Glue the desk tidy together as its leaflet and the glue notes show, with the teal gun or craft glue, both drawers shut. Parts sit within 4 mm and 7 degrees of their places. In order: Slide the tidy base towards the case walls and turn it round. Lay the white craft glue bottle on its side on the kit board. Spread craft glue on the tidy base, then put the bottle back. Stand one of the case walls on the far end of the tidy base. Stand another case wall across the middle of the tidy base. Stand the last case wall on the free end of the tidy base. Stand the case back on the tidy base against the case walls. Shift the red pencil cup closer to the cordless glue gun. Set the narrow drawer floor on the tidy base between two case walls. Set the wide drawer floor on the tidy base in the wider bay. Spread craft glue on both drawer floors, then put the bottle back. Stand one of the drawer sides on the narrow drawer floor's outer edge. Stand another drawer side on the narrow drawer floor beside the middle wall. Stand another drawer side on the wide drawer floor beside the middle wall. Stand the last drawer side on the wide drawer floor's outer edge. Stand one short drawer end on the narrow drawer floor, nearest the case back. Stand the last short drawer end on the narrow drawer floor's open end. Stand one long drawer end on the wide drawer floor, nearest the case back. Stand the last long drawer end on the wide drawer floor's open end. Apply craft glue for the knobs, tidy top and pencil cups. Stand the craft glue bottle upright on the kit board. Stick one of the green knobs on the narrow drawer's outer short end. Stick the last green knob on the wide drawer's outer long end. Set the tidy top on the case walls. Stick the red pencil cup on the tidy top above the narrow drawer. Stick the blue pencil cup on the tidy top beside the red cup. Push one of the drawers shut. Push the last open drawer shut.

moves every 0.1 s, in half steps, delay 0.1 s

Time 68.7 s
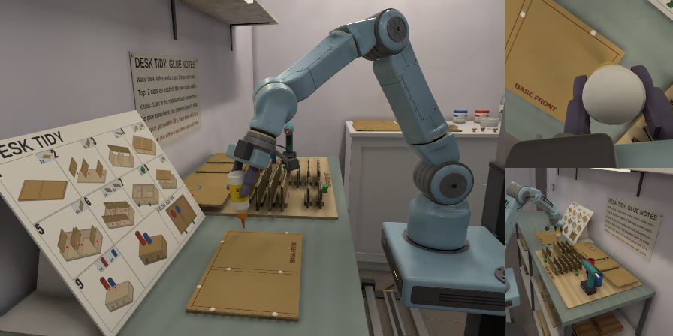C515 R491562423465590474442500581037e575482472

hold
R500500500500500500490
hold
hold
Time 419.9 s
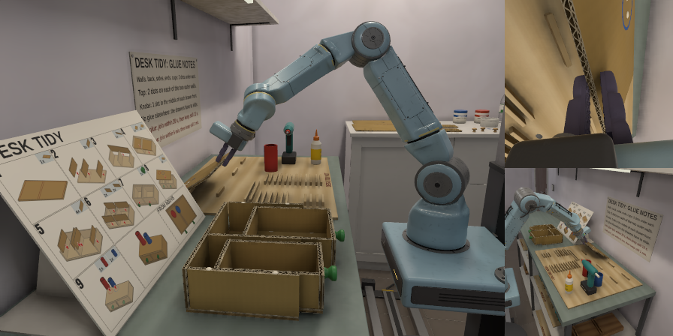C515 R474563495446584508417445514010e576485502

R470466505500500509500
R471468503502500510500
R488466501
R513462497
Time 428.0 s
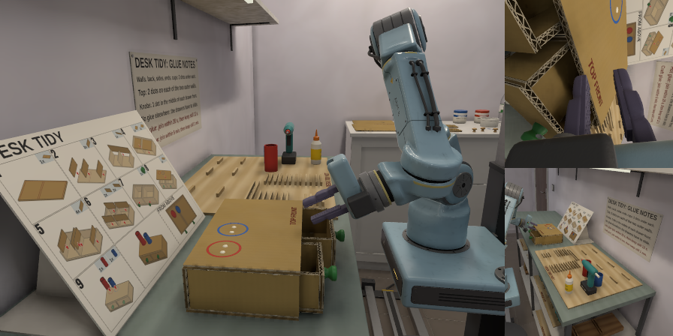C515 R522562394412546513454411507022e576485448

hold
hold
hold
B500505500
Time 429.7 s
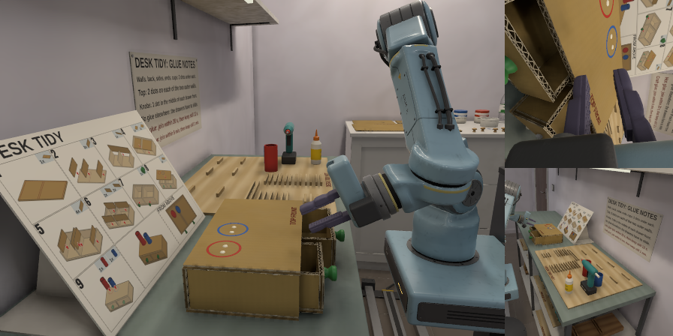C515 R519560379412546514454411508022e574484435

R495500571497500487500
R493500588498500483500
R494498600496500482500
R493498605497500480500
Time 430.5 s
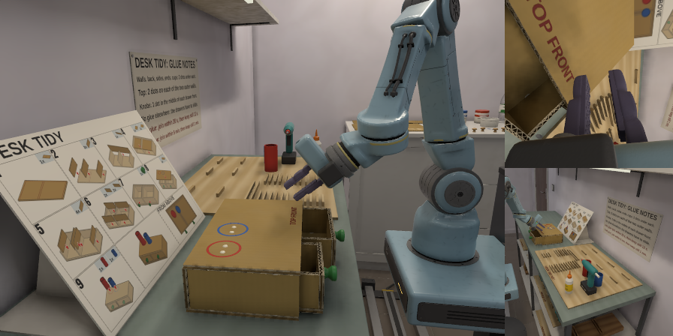C515 R517560417426566512435425512018e597472456

R494498596498500481500
R495500585498500483500
R496500579497500485500
R494498573497500487500
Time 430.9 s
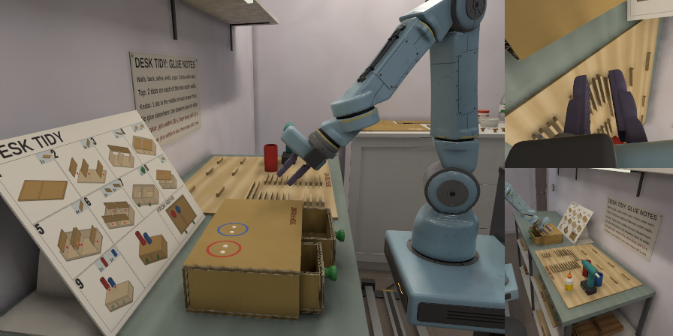C515 R515559438435576510426435513018e609470457

R493498566499500488500
R496498565499500488500
R497500563497500487500
R496500565497500487500
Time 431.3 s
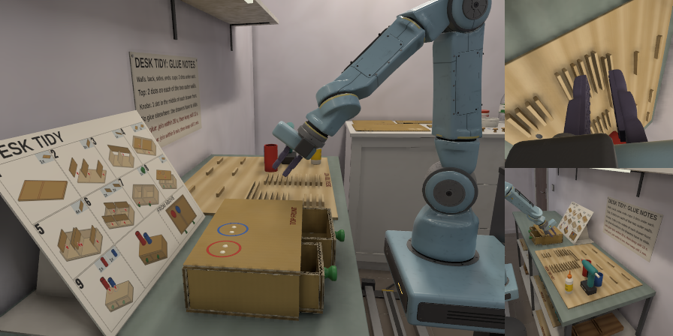C515 R514559453442581509420441515018e611470458

R496500570498500486500
R496498581498500486500
R494498598498500483500
R493498606497500480500e469506547
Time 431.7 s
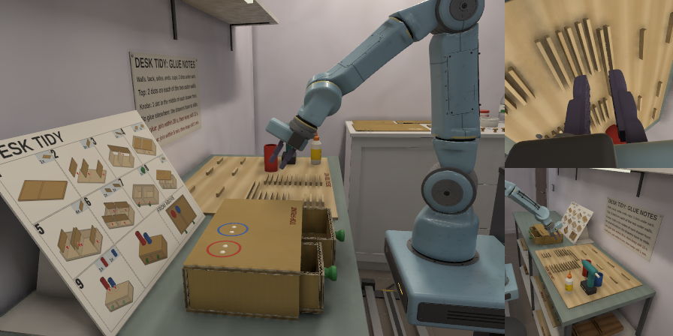C515 R513559469451587508415450516018e608470462

R492498608498500479500
R494498616498500479500
R494498612497500480500
R494496603497500480500
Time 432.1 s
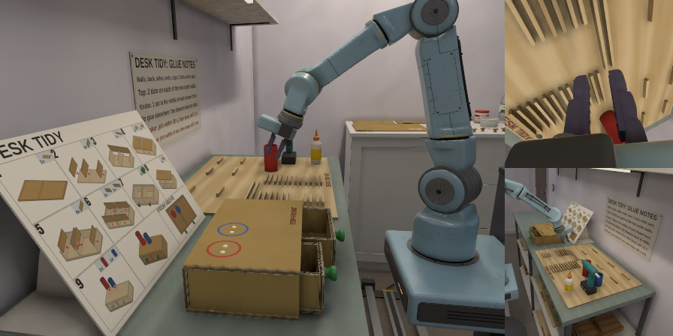C515 R512558493464593505408464517018e601472473

R492498608497500480500
R492500608498502481500
R493498605498502481500
R494496607497500480500
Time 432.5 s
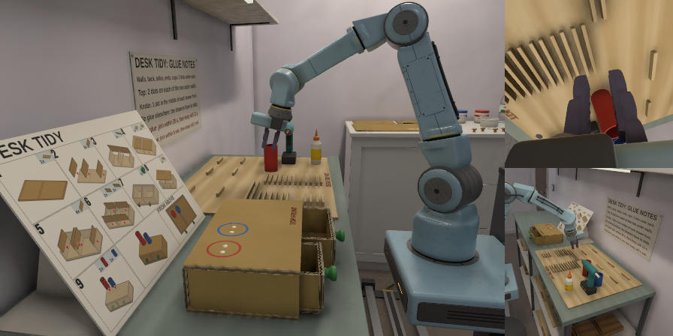C515 R511558519480598503404480519018e591478491

R494496607497500480500
R494498600498500481500
R494498591498500483500
R495498571498500486500
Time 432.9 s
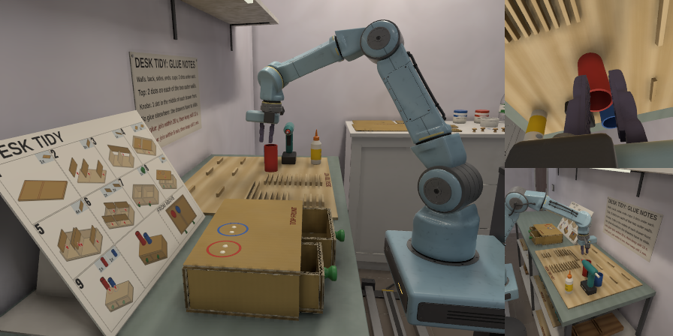C515 R510557539492600500402493519018e584485501

R497498550500500491500
R497500523500500496500
hold
hold
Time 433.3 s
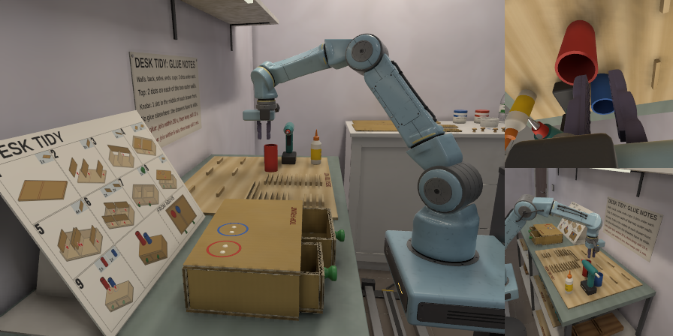C515 R509557551500600499402500519018e578492508

hold
R502514501
R502532501
R502542501
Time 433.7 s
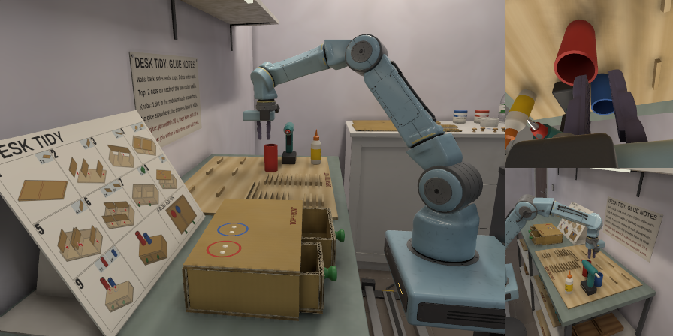C515 R509558551500600499402500519018e578492509

R498540499
R496532500
R490524502
hold
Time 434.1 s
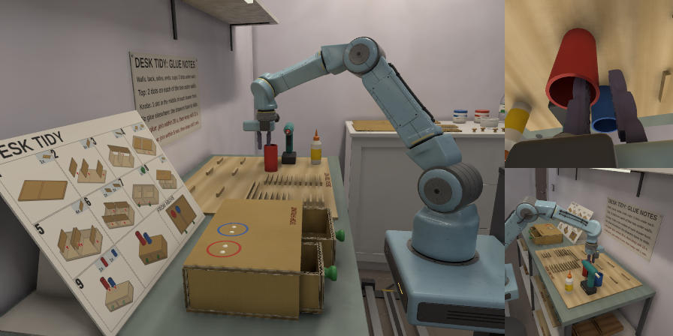C515 R509567551500600499402500519018e577493510

hold
hold
R500500500502500501482
hold
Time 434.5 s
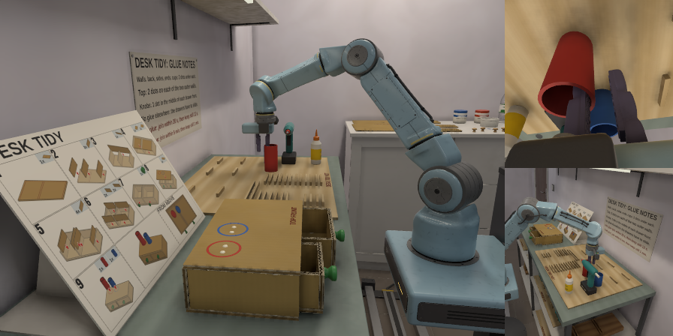C515 R508568551500600499402500519018e576494511

R500500500500500500500
hold
hold
hold
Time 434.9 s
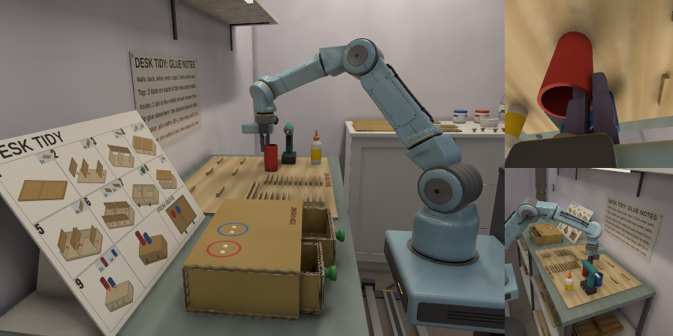C515 R508568551500600500402500519003e576494511

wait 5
R501500503
hold
hold
hold
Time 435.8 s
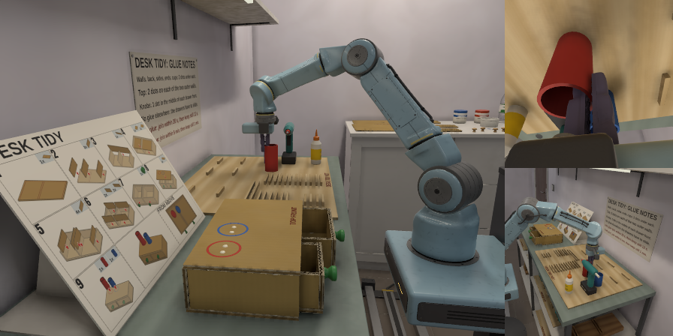C515 R508568552500600500402500519003e576494511

R499486493500502500500
R498474481500504500500
R495468457500510500500
R491474435500518500500
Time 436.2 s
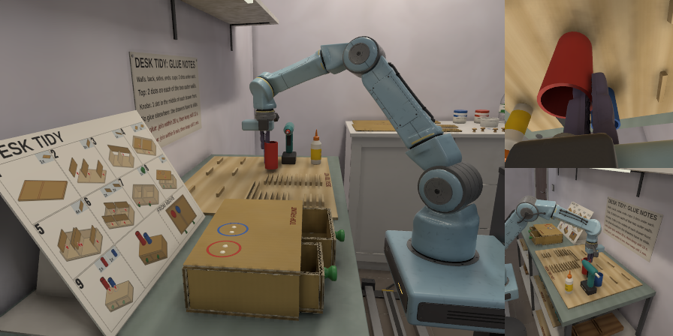C515 R508565549500600500402500522003e577493509

R488476413500522500500
R489476402500526500500
R490478398500526500500
R489480395498528499500
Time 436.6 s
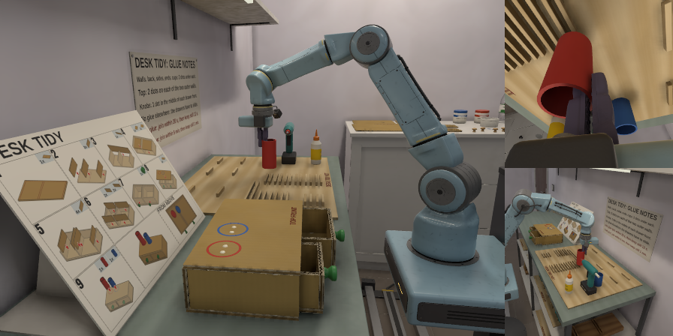C515 R505559527500600500409500541003e578485496

R488482397498528499500
R487484399500526500500
R488484397500526500500
R489484395500528500500
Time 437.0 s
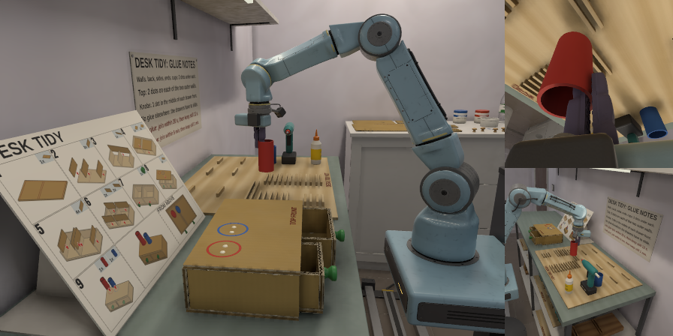C515 R502555507500600500418500557003e579482487

R489484400500526500500
R488486397500526500500
R489486395500528500500
R489486395498528499500
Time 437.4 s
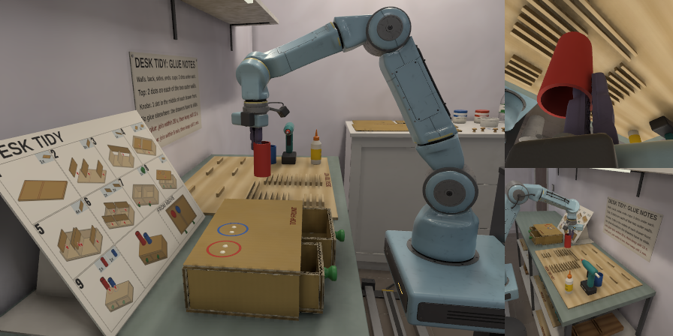C515 R499552484500600500431500572003e579479478

R488486397498526499500
R487488399500526500500
R488488397500528500500
R487488394500528500500
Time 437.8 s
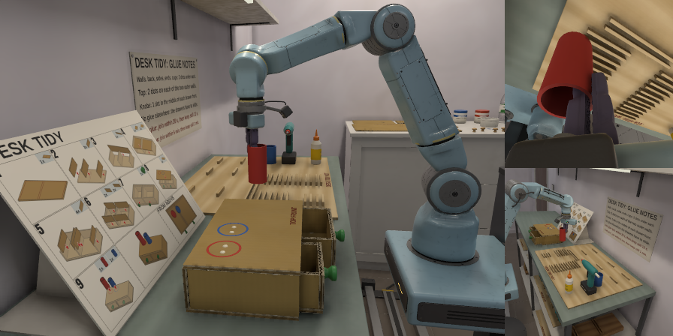C515 R497549461500600500448500585003e577479470

R488490397500526500500
R487488394500526500500
R488488397500528500500
R488490397500528500500e471516465
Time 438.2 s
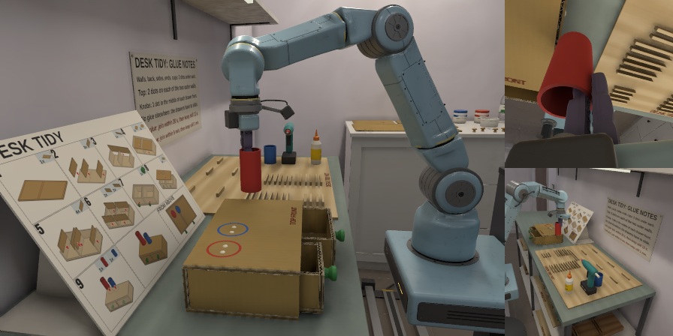C515 R494546438500600501466500594003e572481461

R488492397498526499500
R488492397498526499500
R489492395499528502500
R489492395499528502500
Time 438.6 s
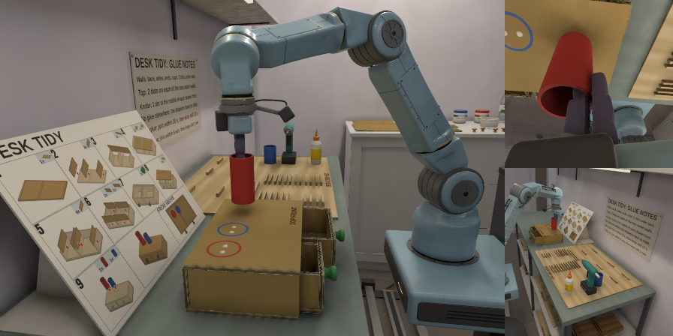C515 R491545415501600500487500599003e565485452

R488492397500526500500
R487494399500526500500
R488496401500526500500
R489500411500524500500
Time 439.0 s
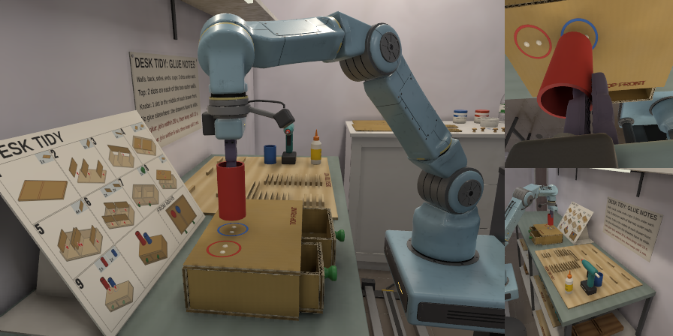C515 R488543393500600501507499600003e558493439

R493504436500516500500
R496506455498510499500
R498504479497506501500
hold
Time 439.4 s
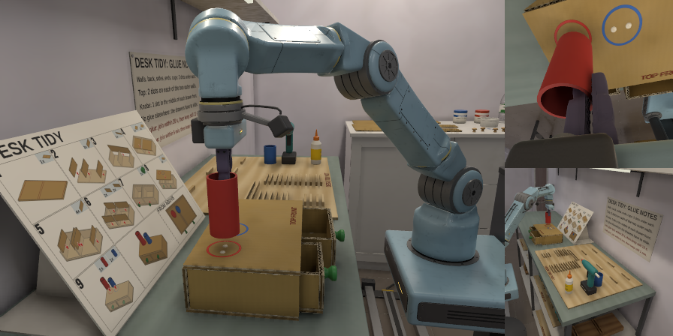C515 R487544380501600500519499598003e553501427

R500498500500500500500
hold
hold
R499516502
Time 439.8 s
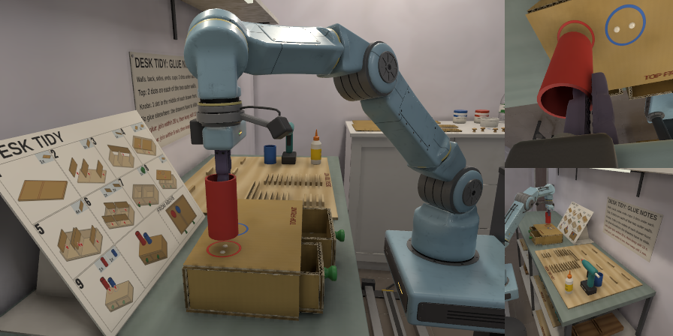C515 R486544379501600500519500598003e553502426

R499532502
R500532500
R500522500
hold
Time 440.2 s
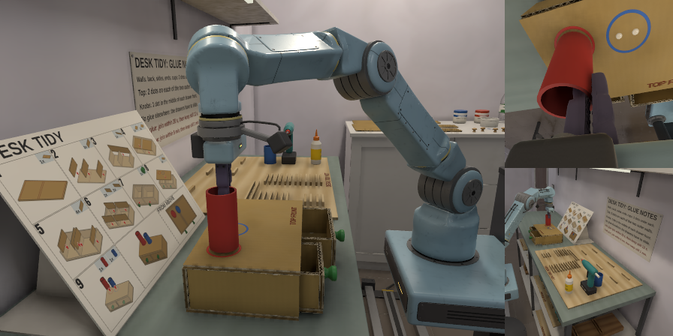C515 R487550380501600500519500598003e553501427

R500504500
hold
hold
R500500500500500500510
R500500500500500500509
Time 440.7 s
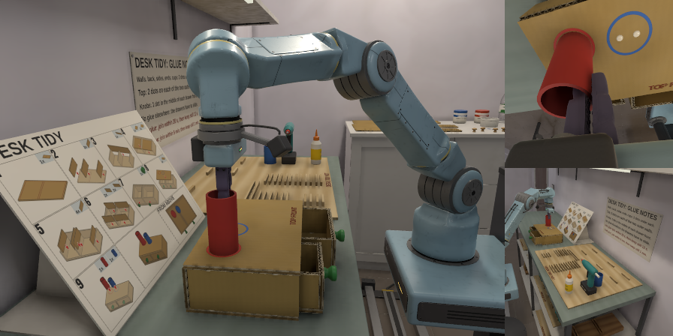C515 R486550380501600500519500598003e553501428

hold
hold
R499500497
R498500495
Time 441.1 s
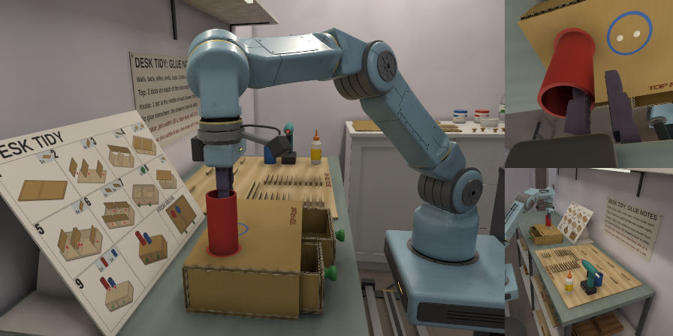C515 R486550380501600500519500598015e553501428

R498502495
R499500497
hold
hold
hold
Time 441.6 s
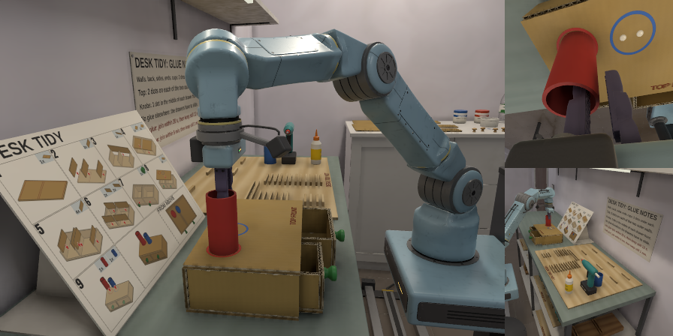C515 R486550379501600500519500598015e552502427

R500482500
R500462500
R501460507500498500500
R503468520501496498500
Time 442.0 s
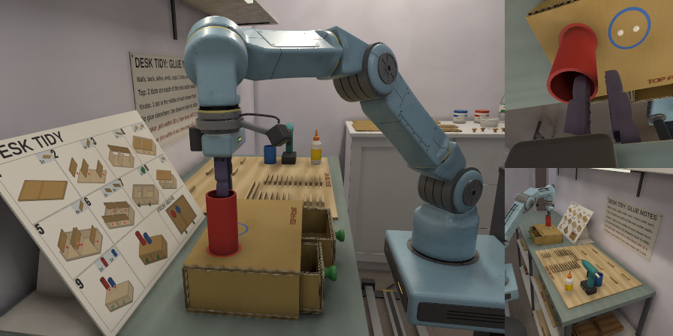C515 R486545379500600500519500598015e553502426

R506480546500490500500
R507490569500484500500
R510498590500480500500
R510504599500478500500
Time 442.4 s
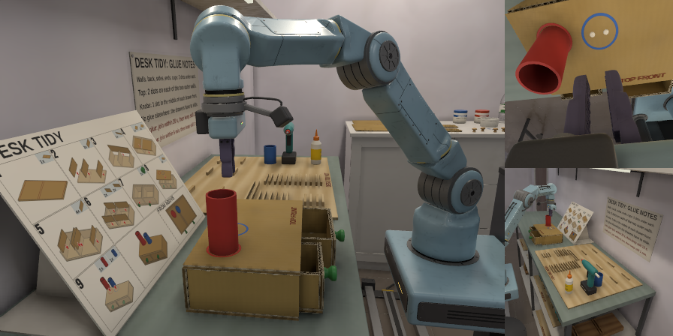C515 R487541391501600500510500599015e556497433

R513504606500476500500
R513506606500476500503
R511508605500476500500e530472565
R511508605500476500500
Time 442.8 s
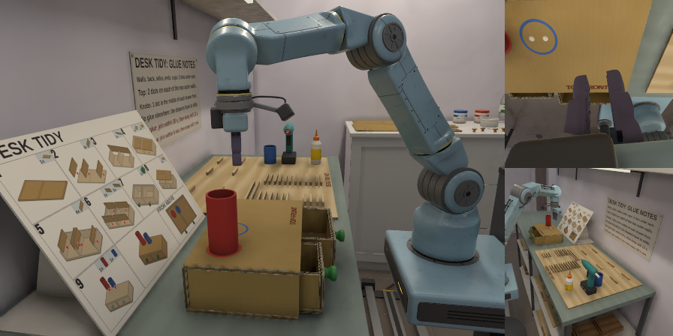C515 R490543414501600500492500600018e563487447

R511508605501476498500
R513510606501476498500
R512512607500476500500
R511510605500476500500
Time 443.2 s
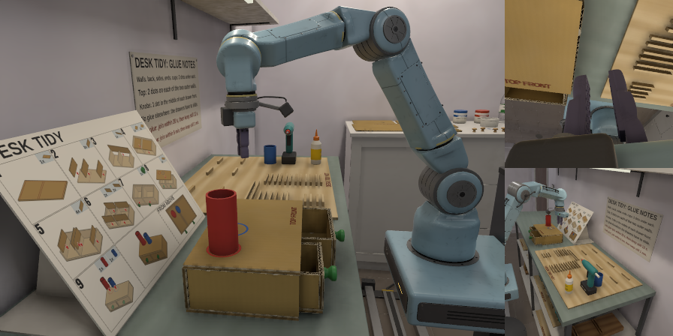C515 R493545437501600500474501596018e570482459

R510510607502476501500
R510512607502476501500
R512512603500478500500
R513512606500478500500
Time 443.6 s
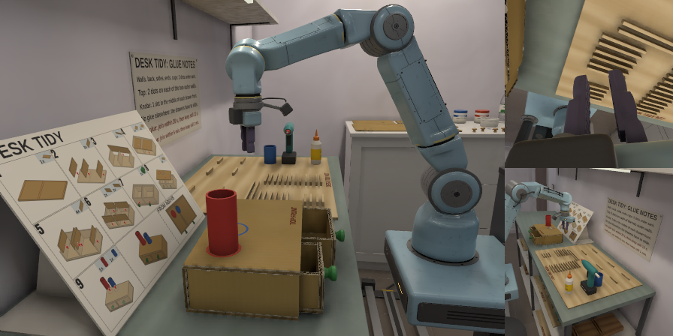C515 R496547460500600500456500590018e575480467

R512512607500476500500
R512512607500476500500
R512514603500476500500
R511514605500476500500
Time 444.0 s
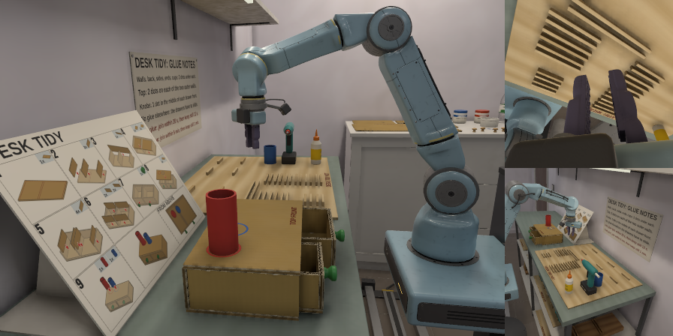C515 R499550483501600499441501581018e578480475

R510514607502476501500
R510514607502476501500
R512512603500476500500
R511514605500476500500
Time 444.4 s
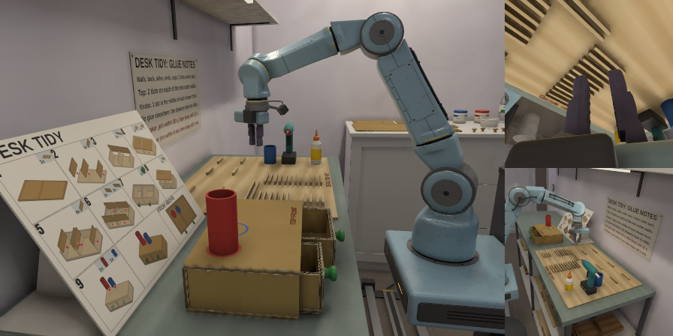C515 R502553509500600500425500567018e578482486

R511514605500476500500e496520556
R512514603500478500500
R512514607500478500500
R511514605500476500500
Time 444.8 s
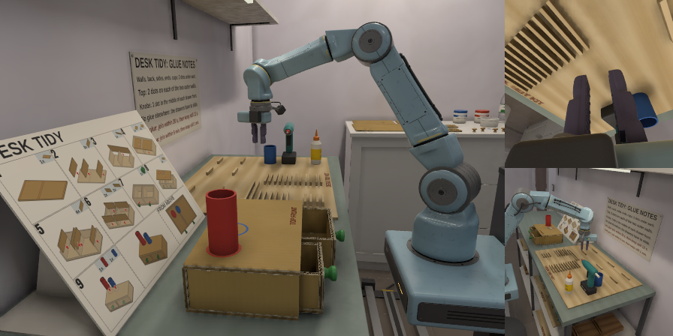C515 R504556530500600499416501554018e578485496

R512514603500476500500
R511516605502476501500
R510516607502476501500
R512514603500476500500
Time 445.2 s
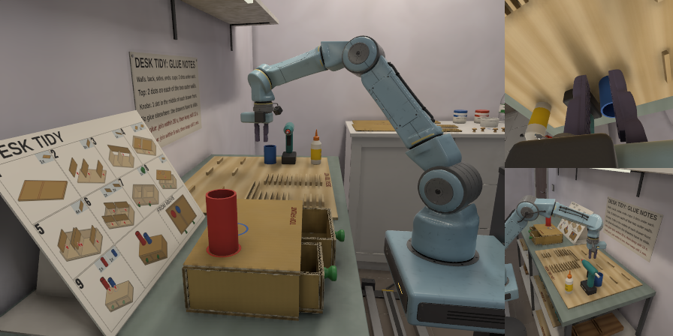C515 R507560553500600500407500538018e576493508

R511514598500478500500
R511514589500480500500
R506510566500486500500
R504506545500490500500
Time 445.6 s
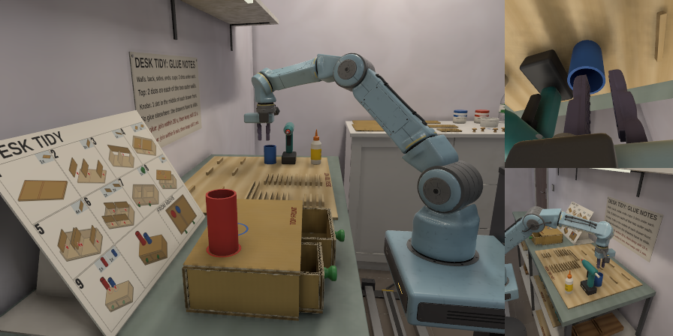C515 R510563573500600499403500523018e573503520

R502504521
hold
R500500500
hold
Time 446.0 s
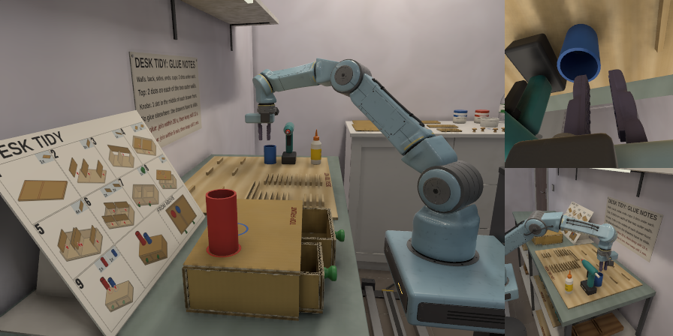C515 R510563578500600499402500519018e572507524

R498502499
R498516499
R496532498
R498542499
R497542501
